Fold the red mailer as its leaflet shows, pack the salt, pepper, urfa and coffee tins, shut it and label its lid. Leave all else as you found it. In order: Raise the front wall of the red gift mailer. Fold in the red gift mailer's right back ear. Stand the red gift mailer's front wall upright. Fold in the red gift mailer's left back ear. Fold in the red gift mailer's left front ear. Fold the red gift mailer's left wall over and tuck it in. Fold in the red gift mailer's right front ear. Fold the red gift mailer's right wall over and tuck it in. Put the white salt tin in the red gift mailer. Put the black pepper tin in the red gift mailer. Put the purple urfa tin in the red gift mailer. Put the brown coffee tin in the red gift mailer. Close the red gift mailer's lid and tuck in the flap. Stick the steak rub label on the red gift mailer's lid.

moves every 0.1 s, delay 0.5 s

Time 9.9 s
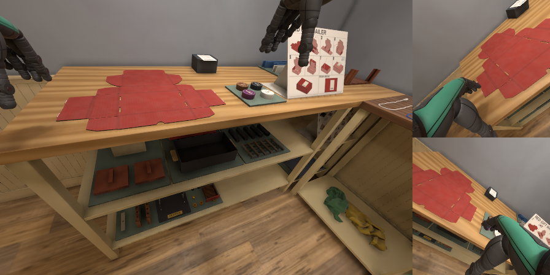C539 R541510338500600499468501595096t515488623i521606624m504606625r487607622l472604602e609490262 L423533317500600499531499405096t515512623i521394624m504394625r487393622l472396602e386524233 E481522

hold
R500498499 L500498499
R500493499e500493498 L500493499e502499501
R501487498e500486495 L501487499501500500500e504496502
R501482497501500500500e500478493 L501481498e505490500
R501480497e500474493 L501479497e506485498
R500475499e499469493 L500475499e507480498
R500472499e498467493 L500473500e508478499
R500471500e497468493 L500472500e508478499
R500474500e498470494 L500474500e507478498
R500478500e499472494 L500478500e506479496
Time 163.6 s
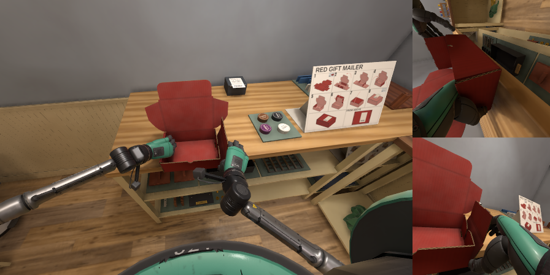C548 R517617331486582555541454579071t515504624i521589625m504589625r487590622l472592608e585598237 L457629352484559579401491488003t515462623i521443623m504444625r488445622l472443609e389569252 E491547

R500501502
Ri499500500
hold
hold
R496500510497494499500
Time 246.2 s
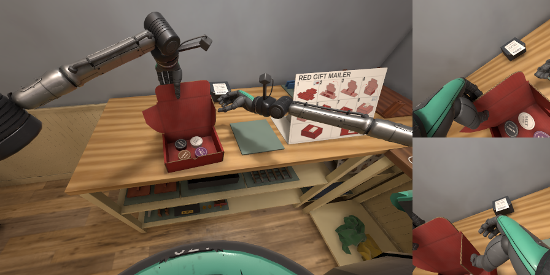C548 R515590374410543505508505600050t515515624i521579626m504579625r488580622l472582609e610548285 L474574370501600494523494403022t515473624i520436625m503436625r487437621l472435610e417537291 E491547

R527490506t500502500i500497500m500497500r500498500l500498500 L499473499t500502500i500498500m500498500r500498500l500498500
R524483501501496494500t500505500i500495500m500495500r500492500l500493500 L492472494501500497500t500508500i500492500m500492500r500493500l500492500
R518475495502492489500i500494500m500495500r500495500l500495500 L483472489503500493500t500512500i500488500m500488500r500489500l500489500
R509469491503490485500t500504500i500494500m500495500r500495500l500495500 L469480480505499488500m500491500l500491500
R502471488503490484500t500504500i500495500m500495500r500496500l500495500 L458491473506499484500
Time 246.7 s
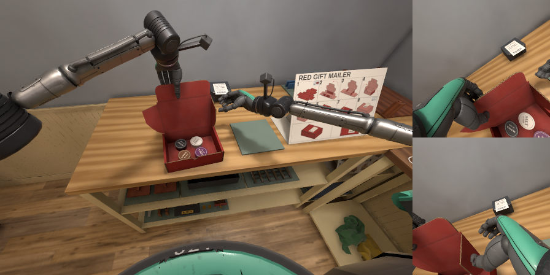C548 R517589374410543505508505600050t515515624i521579626m504579625r488580622l472582609e611547285 L474572370501600494523494403026t515474624i521433625m504433625r487432621l472430609e418536291 E491547

R498472488503490484500t500504500 L452498470506499482500e441518453
R497474488503490484500t500504500 L451500470506499482500e444515445
R495475489503491484500t500505499i500496499m500498499 L454501475506498482500e453512443
R493477490502492483500t500501500i500499500m500499500 L457502483506497481500e463510445
R489477492502493483500i500501500 L464507498506496481500
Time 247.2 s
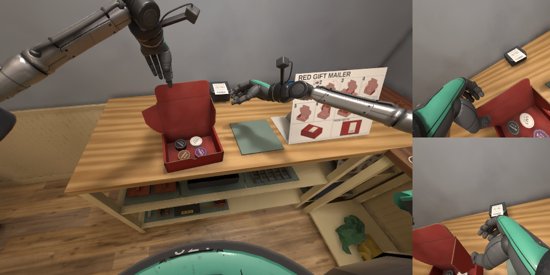C548 R527580374416555498500503600039t515519624i521573626m504573625r488574622l472576609e614543280 L468559366510599499523496403047t515484624i521422626m504422625r487422621l472420609e408534286 E491547

R486480493502494482500m500501500 L470515511505495482500
R482481495502496482500i500501500 L477524518505494483500
R479483497502497481500 L481530518505493483500
R476485498503499481500e474483527 L484535516506492482500
R473487499503500481500 L485537515506492482500
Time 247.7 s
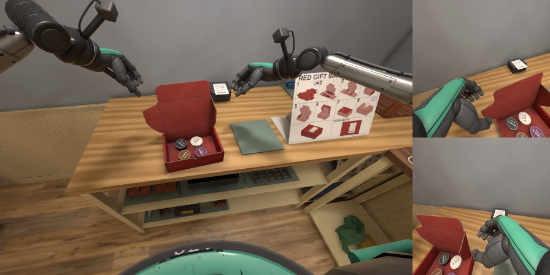C548 R526568368436577490484500599028t515525624i521567625m504569625r488570622l472572609e615537282 L447558354540591511526500403050t515486624i521421625m504421625r487421621l472418609e383542260 E491547

R472488499503501481500 L486538515506493482500
R471488500503501482500 L487537516506493482500e504516496
R467491502503501482500 L487538516506493483500
R463493505503501483500 L487536515505493484500
R461500508502501488500 L491525509503495489500
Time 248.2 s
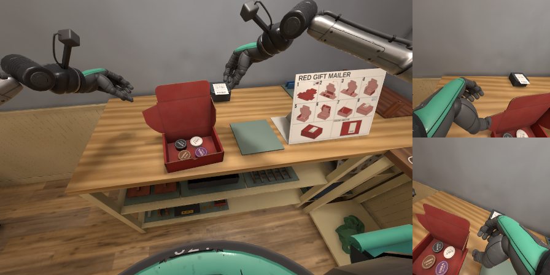C548 R518560365465593489477503597031t515524624i521569625m504570625r488570622l472572609e606531293 L436570361564573525537500407050t515486624i521420625m504421625r487421621l472418609e379548249 E491547

R462505511 L495509504502497495500
R464508513500500499500
R467509513e466499508 L501499500
R478506509501500500500
hold
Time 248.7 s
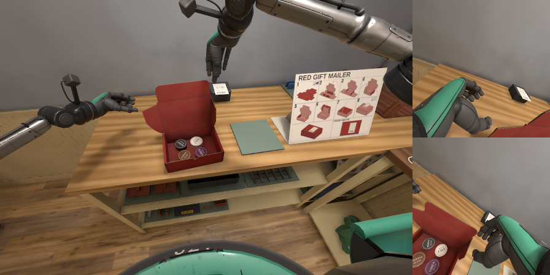C548 R503555366496600494480505598031t515524624i521569625m504570625r488570622l472572609e585522306 L429588369579547540547496412050t515486624i521420625m504421625r487421621l472418609e381557247 E491547

R499499501
hold
hold
hold
R497509501499499500500 L506499502
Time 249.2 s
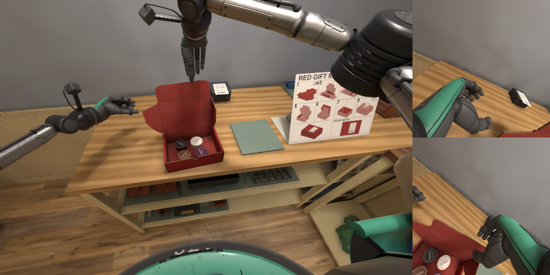C548 R487559372502600495480506598031t515524624i521569625m504570625r488570622l472572609e567520312 L428591370580543543549495413050t515486624i521420625m504421625r487421621l472418609e382559247 E491547

R495519501 L512499504
R497525501 L516500506
R500525500 L517500506499499500500
R501524499 L516500505
R501522498 L515500504
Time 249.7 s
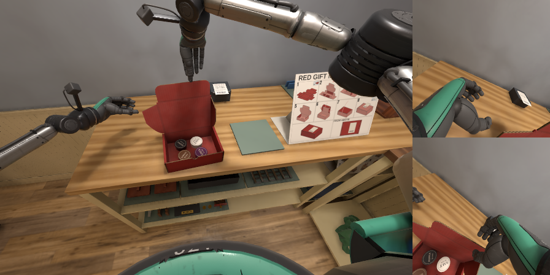C548 R486558372501600496480505598031t515524624i521569625m504570625r488570622l472572609e566520312 L428591370579543543549495413050t515486624i521420625m504421625r487421621l472418609e382559247 E491547

R500514498 L510500503
hold
hold
Rt500503500i500497500m500498500r500497500l501497500
Rt500505500i500495500m500496500r500495500l501495500
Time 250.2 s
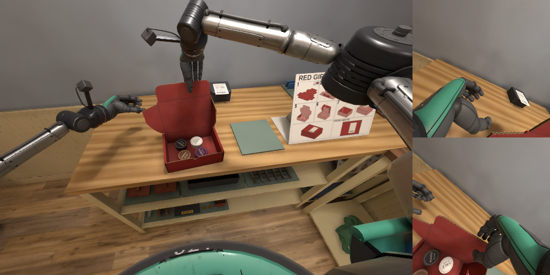C548 R485570372502600495480506598031t515524624i521569625m504570625r488570622l472572609e566526312 L435591373579544543550495413050t515486624i521420625m504421625r487421621l472418609e385563250 E491547

Ri500495500m500496500r500495500l500495500
Rt500504500i500495500m500496500r500495500l500495500
Rt500504500i500495500m500496500r500495500l500495500
Rt500504500i500495500m500496500r500495500l500495500
Rt500504500i500494500m500495500r500495500l500495500
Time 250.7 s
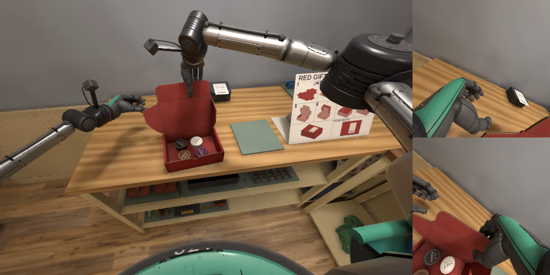C548 R485573372501600495480506598028t515525624i521568625m504568625r488569622l472570609e567527312 L438591374579544543550495413050t515486624i521420625m504421625r487421621l472418609e386564252 E491547

Rt499504500i500494500m500495500r500495500l500494500
Rt499504500i500494500m500495500r500495500l500494500
Rt500504500i500494500m500495500r500495500l500494500
Rt500504500m500495500r500495500
Rt500505500m500495500r500496500
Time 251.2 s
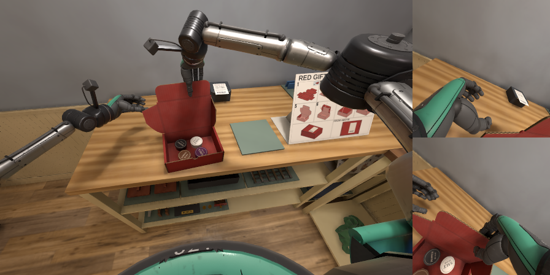C548 R485573372501600495480506598014t516532624i521560626m504562625r488560622l472562609e567527312 L438591374579544543550495413050t515486624i521420625m504421625r487421621l472418609e386564251 E491547

Rt501505498i500495498m500499499
Rt502517494i499489496m500498498r500497499l501498499
Rt503527487i498484493m500495496r501495498
Rt504530485i498483492m500494497
R500500500t504531485i496482492m501493497r501495498
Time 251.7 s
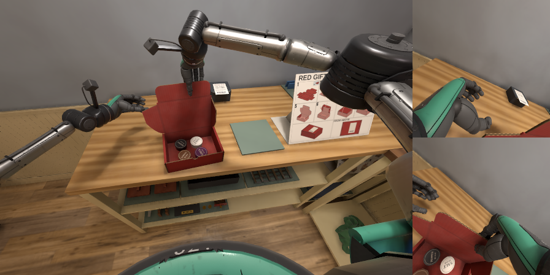C548 R485573372501600495480506598002t515537625i521552626m504554625r488553622l472554610e567527312 L438591374579544543550495413050t515486624i521420625m504421625r487421621l472418609e386564251 E491547

R500502500m501494498
R500504500
hold
hold
hold
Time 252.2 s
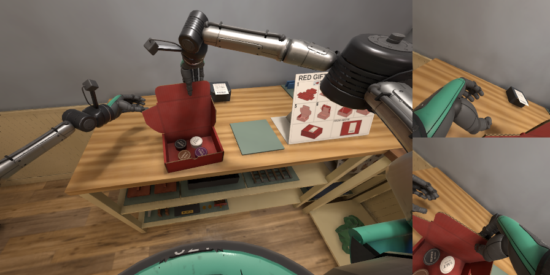C548 R485573372501600495479506598000t515538624i523550626m504552624r488552622l472553609e567527312 L438591374579544543550495413050t515486624i521420625m504421625r487421621l472418609e386564251 E491547

R500506499 L501500494
R500507498 L502500488
L502499484
L502499483
L504499482
R500507500 L507500482
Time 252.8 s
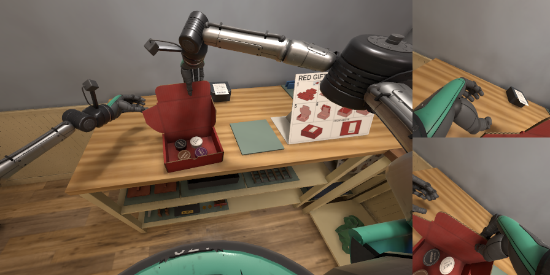C548 R485573372501600495479505598000t515538624i522550625m505551624r488552622l472553609e567528313 L438591374579544543550495413050t515486624i521420625m504421625r487421621l472418609e386564252 E491547

L512500483t500503500
L516499485t501503500
L520499488
Rm500495498r500495497 L524499492t501505501
L526499498t500506501e510514504
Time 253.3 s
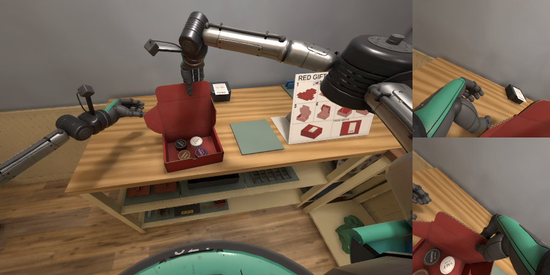C548 R485573372501600495479505598000t515538624i522549625m505551624r488552622l472553609e567528313 L439590365579544543550495414048t515484624i521420625m504421625r487421621l472418609e384564245 E491547

L527500504t500507501e512515510
Re501499500 L524500509t501507500e514514514
L521501513t501500500i500503500m500503500r500503500l500502500e515513515
L517500514t501496500i500502500m500501500l500504500e514509515
L514501513t502486498i500506499m500503499r500505500l500505500e512507513
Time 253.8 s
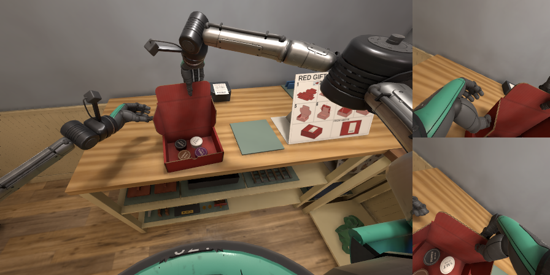C548 R485573372501600495479505598000t515538624i522549625m505551624r487551622l472553609e567528313 L449590359579544543550495413046t515482624i521420625m504421625r487421621l472418609e385569241 E491547

L510501510t502477496i500510499m500505499r500504500l500505500e509506510
L507500509t502484497i500507499m500504499e507504508
L504500507500499500500t501493499i500503500m500503500r500504500l500504500e505503505
L502499505t501500500m500503500r500506500l500506500
L502500502t501500501
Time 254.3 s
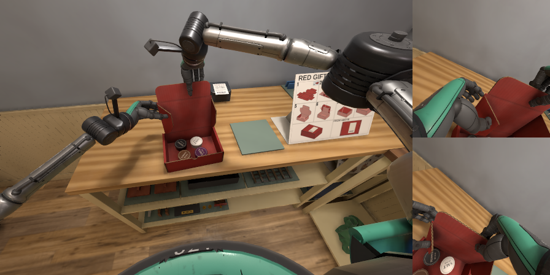C548 R485573372501600495479505598000t515538624i522549625m504551624r487551621l472553609e567527313 L459590363579544542549495413047t514485624i521423625m504422625r487423621l473421609e391575247 E491547

L503500501i500501500
L503500500t501497500m500501500r500502500
L503500499i500502500m500502500r500502500l500502500
L502500498
L502500497t501497500r500502500l500502500
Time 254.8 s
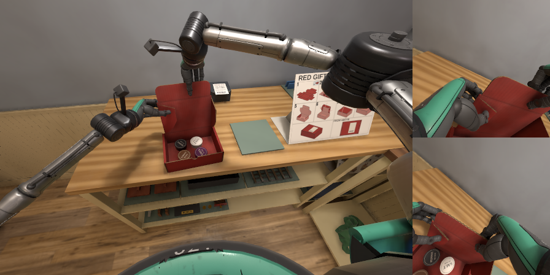C548 R485573372501600495479505598000t515538624i522550625m504551624r487551621l472552609e567527313 L462590366579544543550495413029t514473623i521430625m504428624r487431621l473429609e395576251 E491547

Lt501497500i500501500m500501500
Lt501497500i500502500m500501500l500501500
Lt501497500m500502501r500501500l500502500
Li500502500r500502500
Rt505531485m500495497l499499500 Lt501496499i500502500m500502500l500502500
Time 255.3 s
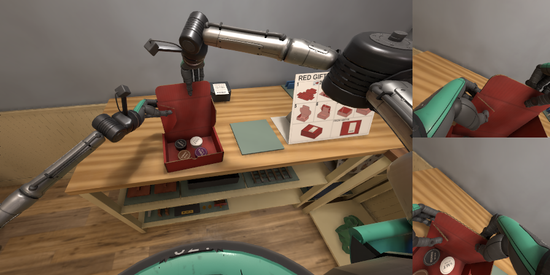C548 R485573372501600495479505598000t515538624i522550625m504551624r487551621l472552609e567527313 L463590365579544543550495413025t514472623i521432625m504431624r487434621l473432609e395577251 E491547

Lt501496499i500502500m500502499r500502500l500502500
Li500502500m500502500r500502500l500502500
Lm500502500
L500500501t501496500
Rr502494497l501498500 Li500501500r500501500l500501500
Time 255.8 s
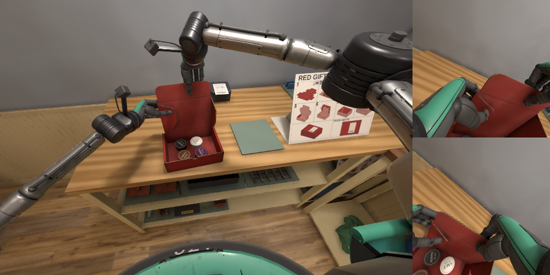C548 R485573372501600495479505598000t515538624i522550625m504551624r487551621l472552609e567527313 L463590365579544543550495413021t515470624i521435625m504433625r487436621l473434609e395577250 E491547

Lt501496499m500501500
L501500500t501495499i500502500m500502500r500502500l500502500
Rr501496498l501498499 L501500499t501494499i500503500m500502500
Lt501493498i500503499m500502499
Lt501492498i500503499m500503499
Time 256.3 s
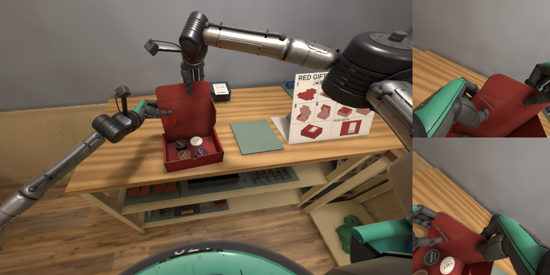C548 R485573372501600495479505598000t515538624i522550625m504551624r487551621l471552609e567527313 L464590365579544543550495413017t515468624i521437625m504436625r487439621l473437609e395577250 E491547

Lt501491497i500503499
Lt501491497i500503499m500502500
Lt501490497i500503499m500502500
Lt501489497r500502499l500503499
Lt502488496i500503499
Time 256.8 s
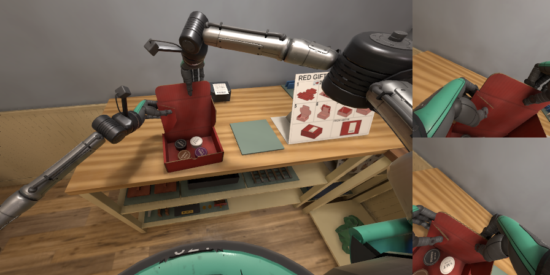C548 R485573372501600495479505598000t515538624i522549625m504551624r488552621l472552609e567527313 L464590364579544543550495413010t515465623i521441624m504438624r487440621l473437610e395578250 E491547

Lt502486495i500504499m500502499
L499501502t502485495i500505499m500503499
Lt502484494
Lt502483493i500506498m500503499
Lt502481493i500507498m500504499
hold
Lt503479492i499508497r501503499
R500504499 L499502502t503478491
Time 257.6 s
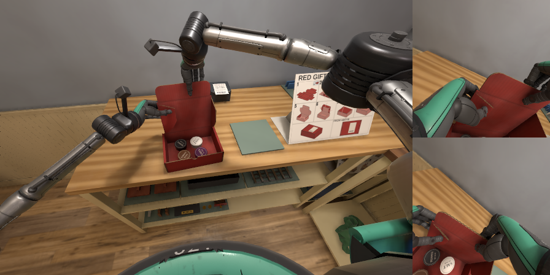C548 R485573372501600495479505598000t515538624i522550625m504551624r488552621l472552609e567527313 L464590365579544543549495413005t515463623i521444624m504442624r487440621l472436609e395577250 E491547

R500501499t504524490i498487494m500496498r500497499l501499500 L499504503t503477490i499509496m500504498
R500500499t501508497i499495498m500499499r500499500 Lt503476490m500505498
Rt500499500i499500500m500501500r500501500l500501500 Lt503475489i500509496
Rt499498500i498500500l499502500 Lt503474488i499510496
Rt499498500i499500500m500501500r500502499l500501499 Lt504473487i499511495
Rt500498500i499501500m500502500r500502499l500502499 Lt504472487m501506497
R500501500t500495500i500505500m500505500r500505500l500505500 Lt504472486i500512495
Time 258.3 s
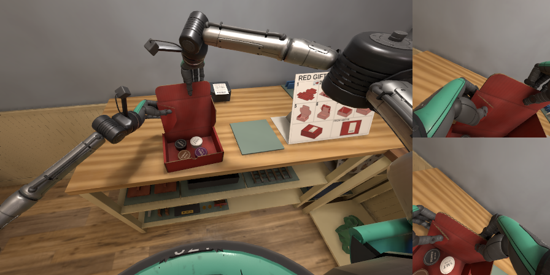C548 R485573372501600495479505598000t515538624i523550626m504552624r488552621l472552609e567527313 L464590365579543543549495413004t515463623i521445624m504443624r488440621l472437609e395577250 E491547

Rt500490500i500515499m500512500r500510500l500515500 Lt504471486i500513495r500503499
Rt500490500i500519497m500513500r500510500l500511500 Lt504470485i499514494m500507497
Rt500495500i499520496m500508501r500508500l501509500
Ri499505499l500505500 Lt504470484i499516492m500508496r500504499l500503499
Ri499497501l500503500
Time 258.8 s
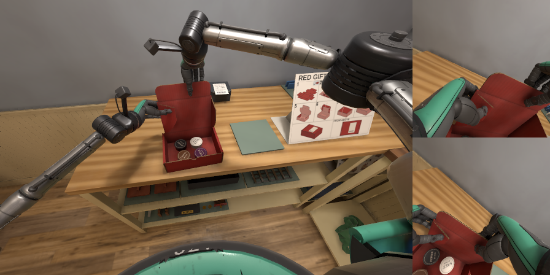C548 R485573372501600495480505598004t515536624i522553627m504555625r488555621l472554609e567527313 L464590365580543543549495413004t515462623i520444624m504443624r488440621l473437609e395577250 E491547

R500497500t500496500i500498501m500504500r499505500l500506500 Lt504468483i500518492m501509496
R500484500t500490500i500506500m500510500r499511500l500510500
R499470501t500490500i500508500m500510500r500510500l500509500 Lt504467481i498519491m500510495r500505499
R494466503l500506500
R487473507500499500500
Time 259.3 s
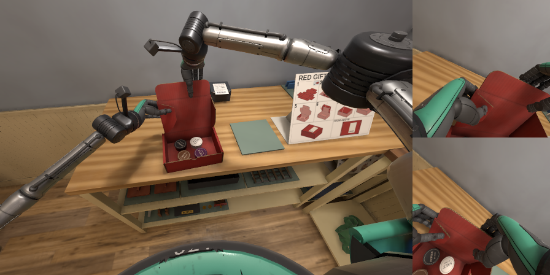C548 R485574372501600495480506598030t515526624i521574624m504568625r488567621l473569609e567527312 L464590365579543543549495413003t516461623i520443624m504442624r488440621l473437609e395577250 E491547

R478487514500498500500 Li503520490m501510495r501506498l501502500
R471498520500498500500
R468505522500498500500
R470508520501498500500
R479516512 Lt500468482i492518491m501509496
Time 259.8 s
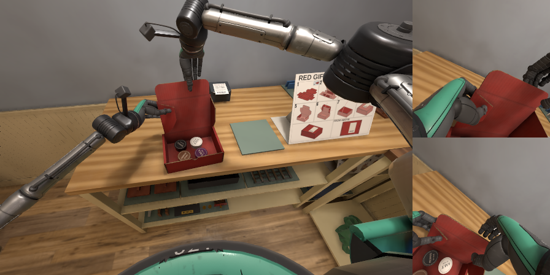C548 R484564372501600495480505598047t515516624i521578625m504578625r488578621l473580609e565523312 L463590365579543543549495413003t515460622i516443624m503442624r487441622l472437609e395577250 E491547

R491522503 L501500500
R500518491e508505502 L500500501t500470484i495519491
R503514483t504493502e518500502 L499502503t502469483i501520491m500510495
R504511480t504485504e522500502 L498503506t503468482i503521490r501506498
R503513479t505480504 L498503507
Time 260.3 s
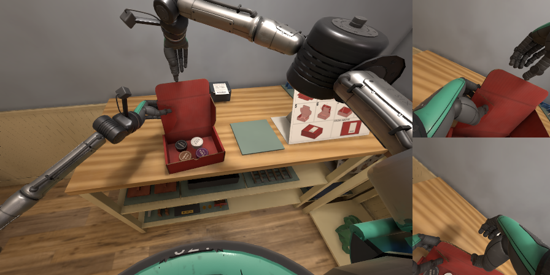C548 R471562381502600494476506597048t515516624i521578625m504579625r488578621l473581609e547523312 L464591365579544543550494413002t519461623i528444624m504443624r488442621l473438609e395578250 E491547

R503517478t506478504 L498502506
R504520478t507479503 L498501505
R505514482502500501500t501496500 Lt502469483l500501500
R505513483503500501500t498506499
R504515485504500501500t497508499 L501500498t501470483l500501500
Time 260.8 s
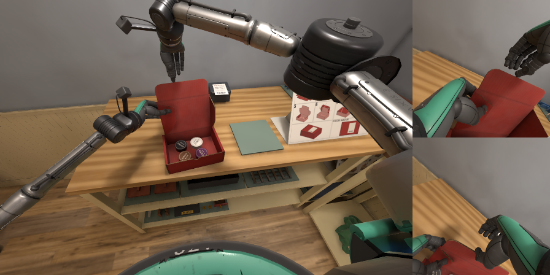C548 R470564378501600496476505597035t512529621i521578625m504579625r488578621l473581609e548523313 L463591366579544543549495413002t516460622i518442624m503442624r487442622l473438609e395578251 E491547

R503516489504500501500 L501500498
R502517494503500501500m501498500 L501501499
R501516497502500501500t500501500 L500501499
R501511499i500498500r499498500
R500506499500500500500m500497499
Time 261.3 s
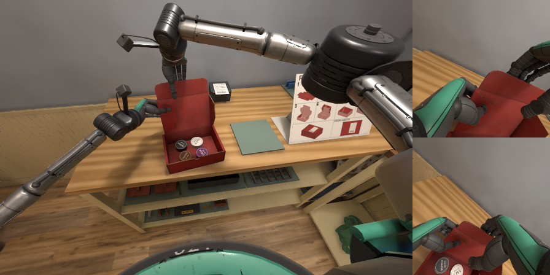C548 R472570368501600497476503597054t517510625i521579625m504579625r488579621l473581609e558525313 L463591367579544542550494413002t517460622i520442624m503443624r488443621l473440609e396577252 E491547

R500502499r500497500
Lt500469483l500502500
R500499500m500497500
R500484501i500498501
R500467502m499496500r500497500e498482499
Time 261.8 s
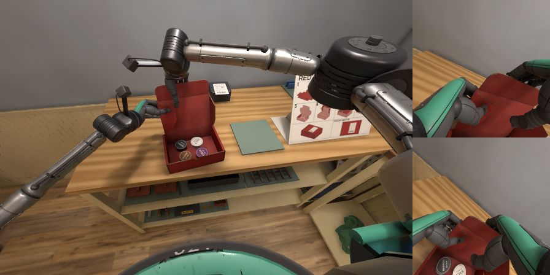C548 R473577365499600503476497597050t515515624i521579625m505580626r488580621l473581609e561528313 L463590366579543543549495413002t516460622i520443624m503443624r488443622l473440609e396577251 E491547

R499456504i500497500
R497458507499499499500i500499499
R493472519495499498500i500501499r500499500
R489487532492498498500m500501500r500501500 Lt499470484l501503499
R488499538490498498500i500501500
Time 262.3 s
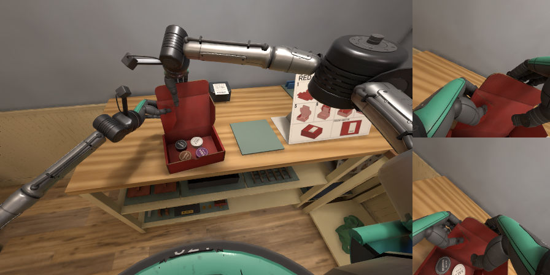C548 R473573365499600503476497597049t515515624i521579626m504579625r487579622l473581609e561528313 L463590366579543543549495413002t516460622i520443624m503443624r488443622l473440609e395577251 E491547

R488503536491497498500m501502500r500502500
R491510527493498498500r500501500
R495518516496499498500m500501500
R499523506 L501501499
R501525501
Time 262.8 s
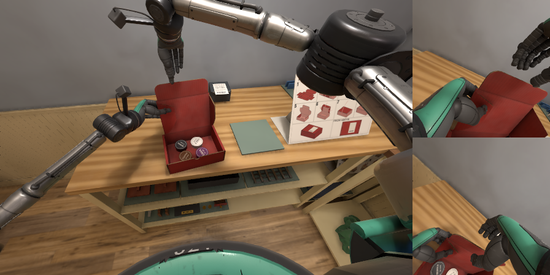C548 R470559374502600495474505596048t515515624i521578625m503576625r487578622l473581609e553521313 L463590366579544543550495413002t516460622i520443624m503443624r488443622l473441609e395577251 E491547

R502518496
R503506491
R504498486e521497504
R505498483e522496504 Lt498470484l500501500
R506500483e521497503
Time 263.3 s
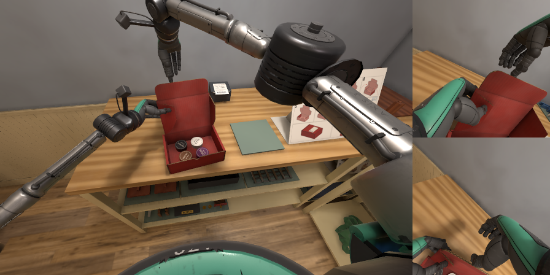C548 R467567383505599486471515595049t515515624i521578625m504578625r487579621l473581609e534524310 L463590366579543543550495413002t516460622i520443624m503443624r488443622l473441609e396577251 E491547

R506502483
R505506484500499501500t500493500 L499502502500499500500
R504510484502499501500t500491501
R504513486503500501500t499489501 L499503503
R504515488503500501500t499487501 Lt499469484i500518491r500504499l501502499
